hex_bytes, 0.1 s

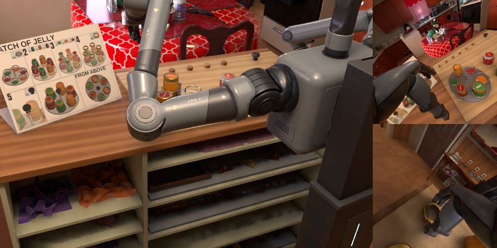R 547 840 1625, 0 100 0, 61 0 -80, 62, tips 17 8 124, 27 87 125, 6 86 125, -13 40 67. L -103 553 1305, 17 98 6, 32 0 -95, 95, tips 17 9 123, 29 -102 125, 6 -103 125, -13 -41 67. Base. Camera 870, 2 54 84, 100 -4 0

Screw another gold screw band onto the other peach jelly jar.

8008008008008008009AD80080F8017FD7DD8018007CF801800800800800800800800800800012800800800800800800800800800800800800800800800
